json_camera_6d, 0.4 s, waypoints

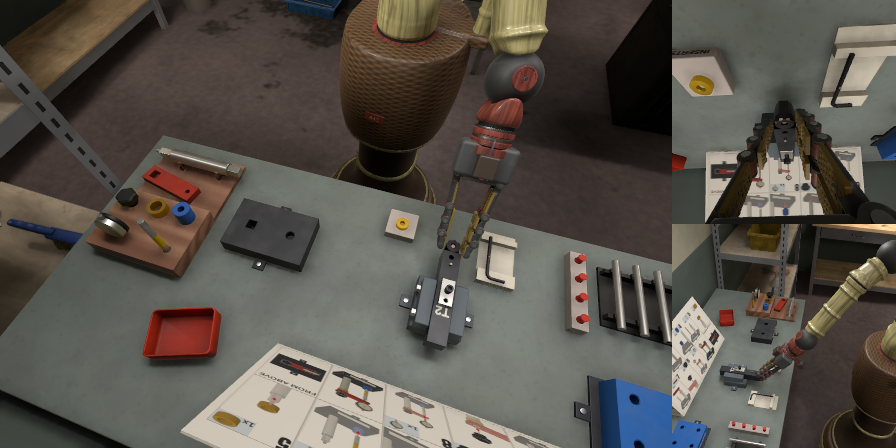R 219 30 629, -18 91 38, 95 27 -17, 31. Base. Camera 630, -1 -52 -86
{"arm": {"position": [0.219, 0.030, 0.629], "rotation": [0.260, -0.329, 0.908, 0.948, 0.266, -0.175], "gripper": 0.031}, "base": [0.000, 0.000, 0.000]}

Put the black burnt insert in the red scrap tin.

{"arm": {"position": [0.219, 0.030, 0.629], "rotation": [0.260, -0.328, 0.908, 0.948, 0.265, -0.175], "gripper": 0.021}, "base": [0.000, 0.000, 0.000]}
